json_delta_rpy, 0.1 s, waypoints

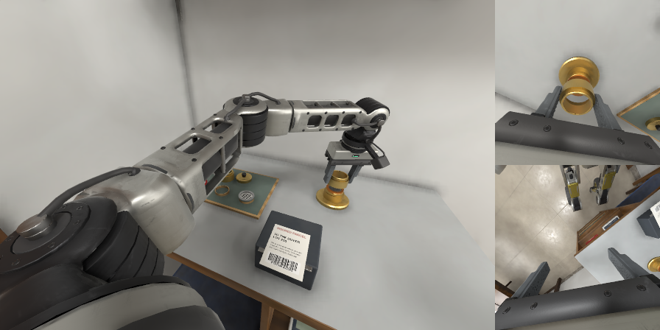R 306 -152 302, 0 0 -100, 0 100 0, 110. L 599 257 83, 12 16 -98, -78 63 0, 59. Base. Head 52 29. Camera 97 71 388, 54 68 -49, 78 -62 0

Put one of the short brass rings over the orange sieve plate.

{"right": {"position": {"x": -0.3, "y": 0.2, "z": 0.1}}, "left": {"position": {"x": -1.2, "y": 0.9, "z": -7.1}, "grip": 0.46}, "head": {"pan": -1.0, "tilt": 0.2}}
